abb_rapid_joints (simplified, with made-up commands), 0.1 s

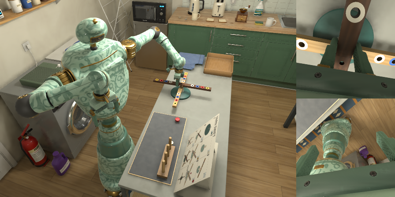R joints 119 48 -93 113 -109 123 -157, 371 -225 442, 0 0 -100, 0 -100 0, 110. L joints 83 104 -121 99 102 -60 -143, 192 578 101, -1 0 -100, -41 91 0, 30. Torso joints 466. Base. Camera 994 -567 1127, -54 54 -65, 72 69 -3
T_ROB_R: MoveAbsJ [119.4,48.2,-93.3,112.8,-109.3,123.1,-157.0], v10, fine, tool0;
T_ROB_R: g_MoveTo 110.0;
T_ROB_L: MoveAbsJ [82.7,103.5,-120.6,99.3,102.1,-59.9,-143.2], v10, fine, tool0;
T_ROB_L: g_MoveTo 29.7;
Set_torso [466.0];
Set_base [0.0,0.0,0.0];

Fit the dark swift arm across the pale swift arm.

T_ROB_L: MoveAbsJ [82.4,102.7,-121.8,98.4,101.7,-57.9,-143.8], v50, fine, tool0;
T_ROB_L: g_MoveTo 0.2;
Set_base [0.2,-0.1,0.0];
